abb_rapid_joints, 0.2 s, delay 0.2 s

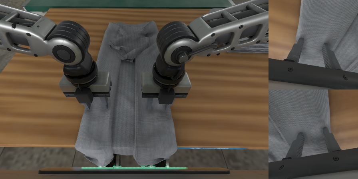R joints 98 30 -108 127 -86 74 95, 282 -74 17, -10 1 -99, 0 -100 -1, 44. L joints 102 38 -112 131 94 -73 89, 284 116 17, -10 0 -99, 0 -100 0, 44. Torso joints 314. Base. Head 0 57. Camera 110 0 374, 55 0 -84, 0 -100 0
T_ROB_R: MoveAbsJ [98.5,29.7,-107.8,127.1,-86.2,73.8,95.0], vmax, fine, tool0;
T_ROB_R: g_MoveTo 44.4;
T_ROB_L: MoveAbsJ [101.9,38.3,-112.2,130.8,93.8,-72.6,89.4], vmax, fine, tool0;
T_ROB_L: g_MoveTo 44.2;
Set_torso [313.9];
Set_base [0.0,0.0,0.0];
Set_head [0.0,57.0];

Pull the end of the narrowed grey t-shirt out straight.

T_ROB_R: MoveAbsJ [98.2,29.3,-108.3,131.8,-87.7,73.1,100.3], vmax, fine, tool0;
T_ROB_L: MoveAbsJ [102.3,38.0,-113.4,135.9,92.1,-71.4,94.7], vmax, fine, tool0;
T_ROB_L: g_MoveTo 44.3;
Set_head [0.0,56.9];
